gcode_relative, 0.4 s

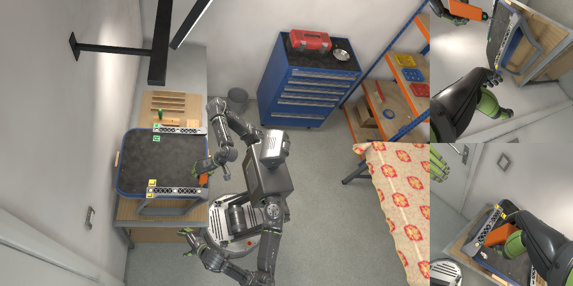R 376 14 1255, -3 -1 -100, 100 -3 -3, 36, tips 13 21 124, 22 71 125, 5 74 125, -13 66 121, -27 68 109. L 489 304 1166, 58 0 -81, 2 100 1, 73, tips 15 -3 125, 21 -91 126, 4 -91 125, -13 -91 122, -27 -92 108. Base. Camera 567 560 2486, -19 -50 -84, -98 15 13

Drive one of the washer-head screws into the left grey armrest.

T1 G91 G1 X-0.9 Y1.2 Z-0.1 A-0.1 B0.1 C-0.1 S20.4
T1 M100 (thumb) 2.0 -0.1 0.1
T1 M100 (index) 0.0 -1.0 0.0
T1 M100 (ring) -0.2 1.0 0.3
T2 G91 G1 X-0.4 Y0.8 Z0.0 A0.0 B0.0 C0.0 S72.9
